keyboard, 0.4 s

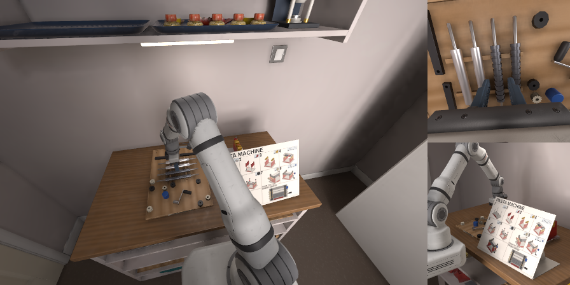R -206 678 556, 0 100 0, 21 0 -98, 33. Base. Camera 1608, 0 67 74, 100 0 0

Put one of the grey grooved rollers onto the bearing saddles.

> a1 f2
